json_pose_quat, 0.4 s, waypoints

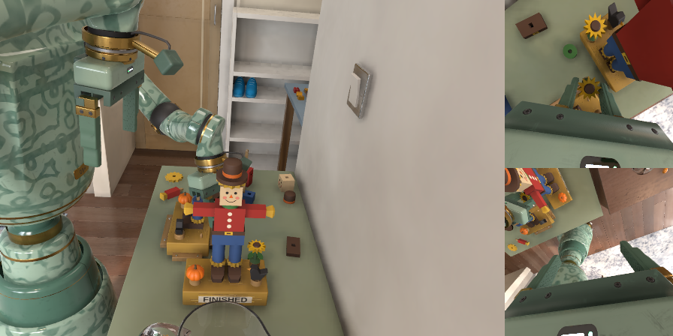R 362 -244 394, -9 0 -100, 0 -100 0, 110. L 491 -28 118, 24 -17 -96, -58 -82 0, 38. Base. Camera 604 -717 635, -7 88 -48, 99 12 8
{"right": {"position": [0.362, -0.244, 0.394], "rotation": [0.001, -0.999, -0.001, 0.044], "gripper": 0.110}, "left": {"position": [0.491, -0.028, 0.118], "rotation": [0.044, 0.943, -0.300, 0.139], "gripper": 0.038}, "base": [0.000, 0.000, 0.000]}

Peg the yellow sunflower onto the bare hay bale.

{"right": {"position": [0.361, -0.243, 0.394]}, "left": {"position": [0.449, -0.013, 0.115], "rotation": [0.057, 0.941, -0.283, 0.175], "gripper": 0.032}}
